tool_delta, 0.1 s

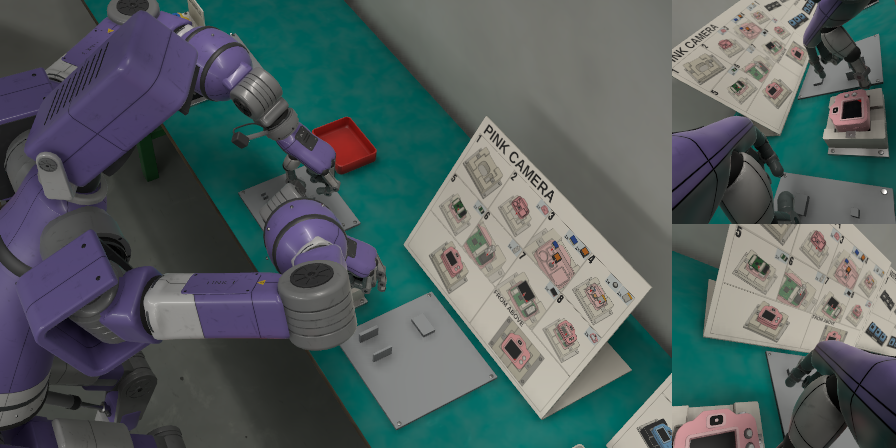R 36 1364 1017, 0 100 1, 99 0 -11, 56, tips 15 -2 124, 15 95 125, 6 43 74, -10 40 66. L -39 1344 1211, 0 100 0, -94 0 35, 9, tips 18 -30 106, 18 -65 108, 6 -43 74, -10 -40 66. Base. Camera 1437, 0 76 64, 100 0 0

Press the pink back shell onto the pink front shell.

R494508499500500481501t500500500i500500500m500501499r500500499 L500500500500500500499t500500500i500500500m500500500r500500500
